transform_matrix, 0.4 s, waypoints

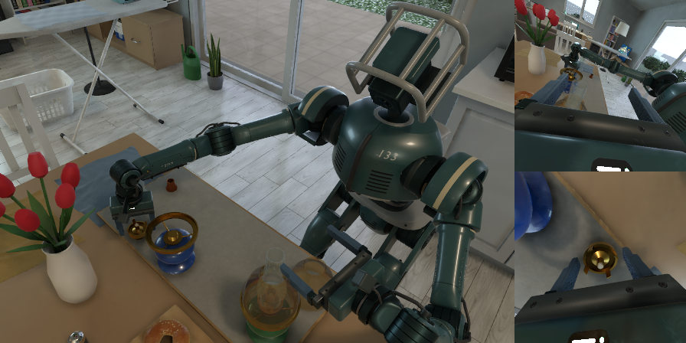R 624 -370 40, 1 -1 -100, 91 -40 2, 78. L 485 139 331, -3 -100 -7, -98 2 17, 110. Base. Camera 857 386 880, -52 -56 -64, -76 65 4
right matrix: 0.405 0.914 0.013 0.624 0.914 -0.405 -0.015 -0.370 -0.008 0.018 -1.000 0.040; gripper: 0.078
left matrix: 0.173 -0.984 -0.034 0.485 -0.075 0.021 -0.997 0.139 0.982 0.175 -0.070 0.331; gripper: 0.110
base: 0.000 0.000 0.000

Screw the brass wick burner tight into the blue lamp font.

right matrix: 0.397 0.918 0.013 0.624 0.918 -0.397 -0.015 -0.370 -0.008 0.018 -1.000 0.041; gripper: 0.038
